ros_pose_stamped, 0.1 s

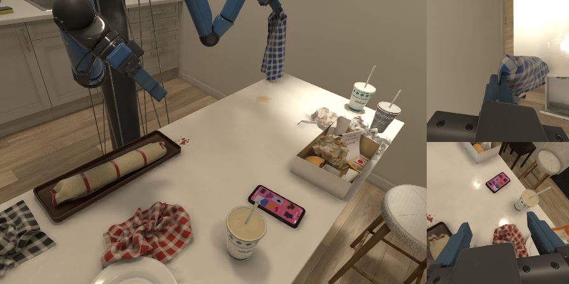R 581 -299 1237, 61 42 -67, 78 -46 42, 94. L 363 576 1263, 44 56 -70, -18 -71 -68, 4. Base. Camera 1043 -650 1560, -48 61 -63, 73 67 9
right_pose: {position: {x: 0.5805, y: -0.2989, z: 1.2374}, orientation: {x: 0.752, y: 0.519, z: 0.406, w: 0.001}}
right_gripper: {position: 0.0938}
left_pose: {position: {x: 0.3630, y: 0.5758, z: 1.2626}, orientation: {x: -0.906, y: 0.167, z: -0.179, w: 0.344}}
left_gripper: {position: 0.0036}
base: {forward: 0.0000, left: 0.0000, turn_left: 0.000}

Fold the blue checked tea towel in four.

right_pose: {position: {x: 0.5803, y: -0.2994, z: 1.2376}, orientation: {x: 0.752, y: 0.519, z: 0.406, w: 0.001}}
left_pose: {position: {x: 0.3967, y: 0.5528, z: 1.2664}, orientation: {x: -0.903, y: 0.183, z: -0.205, w: 0.329}}
left_gripper: {position: 0.0022}
base: {forward: 0.0000, left: 0.0002, turn_left: 0.000}
